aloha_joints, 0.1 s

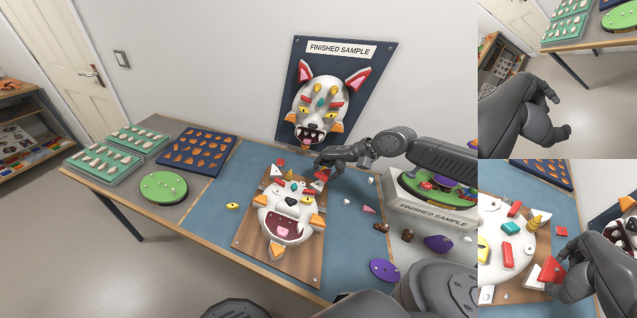R joints 78 102 -84 113 97 -45 -13, 364 -460 107, 0 0 -100, 94 35 0, 20, tips 15 23 124, 15 72 125, 7 45 62, -10 43 56, -22 42 51. L joints 86 118 -65 136 93 -67 23, 273 418 225, 0 0 -100, -100 0 0, 24, tips 15 -20 124, 15 -74 125, 6 -44 74, -10 -40 66, -21 -39 59. Torso joints 292. Base. Camera 88 -30 549, 69 -27 -68, -35 -94 1
[1.504, 2.053, -1.128, 2.381, 1.624, -1.168, 0.393, 0.25, 0.015, -0.020, 0.124, 0.015, -0.074, 0.125, 0.006, -0.044, 0.074, -0.010, -0.040, 0.066, -0.021, -0.039, 0.059, 1.361, 1.781, -1.461, 1.970, 1.701, -0.792, -0.228, 0.21, 0.015, 0.023, 0.124, 0.015, 0.072, 0.125, 0.007, 0.045, 0.062, -0.010, 0.043, 0.056, -0.022, 0.042, 0.051, 0.292, 0.000, 0.000, 0.000]

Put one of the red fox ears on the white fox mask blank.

[1.504, 2.053, -1.128, 2.381, 1.624, -1.168, 0.394, 0.25, 0.015, -0.019, 0.124, 0.016, -0.074, 0.125, 0.006, -0.044, 0.075, -0.010, -0.040, 0.065, -0.021, -0.039, 0.059, 1.323, 1.770, -1.502, 1.975, 1.646, -0.717, -0.211, 0.05, 0.016, 0.036, 0.121, 0.017, 0.059, 0.123, 0.007, 0.045, 0.062, -0.010, 0.043, 0.056, -0.021, 0.041, 0.051, 0.292, 0.000, 0.000, 0.000]
